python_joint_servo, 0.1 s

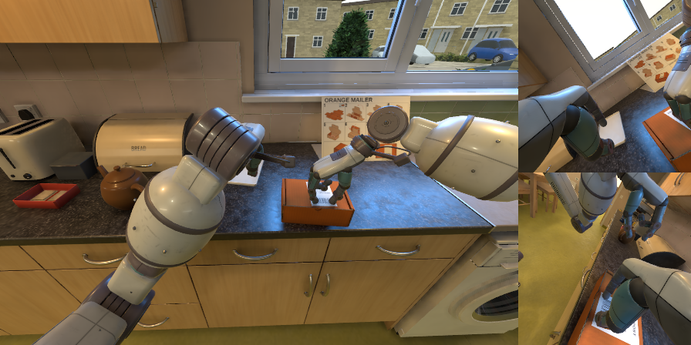R joints 105 58 -73 104 109 -69 -43, 677 -194 93, 0 0 -100, 8 100 0, 16, tips 22 32 153, 23 83 155, 9 54 93. L joints 73 14 -34 130 5 -105 35, 693 13 207, 43 -4 -90, -90 8 -43, 16, tips 22 -32 153, 23 -83 154, 9 -54 93. Torso joints 427. Base. Head 0 34. Camera 227 0 489, 83 0 -56, 0 -100 0
right.servo_j([1.828, 1.005, -1.272, 1.818, 1.900, -1.207, -0.752])
right.gripper.move(0.016)
right.move_thumb(0.022, 0.032, 0.153)
right.move_index(0.023, 0.083, 0.155)
right.move_middle(0.009, 0.054, 0.093)
left.servo_j([1.269, 0.247, -0.592, 2.272, 0.092, -1.834, 0.617])
left.gripper.move(0.016)
left.move_thumb(0.022, -0.032, 0.153)
left.move_index(0.023, -0.083, 0.154)
left.move_middle(0.009, -0.054, 0.093)
torso.move(0.427)
base.move(0.000, 0.000, 0.000)
head.move(-0.001, 0.593)

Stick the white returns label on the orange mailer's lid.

right.servo_j([1.823, 1.003, -1.275, 1.816, 1.898, -1.203, -0.757])
right.move_thumb(0.021, 0.033, 0.153)
right.move_index(0.022, 0.085, 0.155)
right.move_middle(0.008, 0.054, 0.092)
left.servo_j([1.270, 0.246, -0.591, 2.272, 0.092, -1.836, 0.616])
left.move_index(0.023, -0.084, 0.154)
left.move_middle(0.009, -0.054, 0.092)
head.move(-0.003, 0.593)
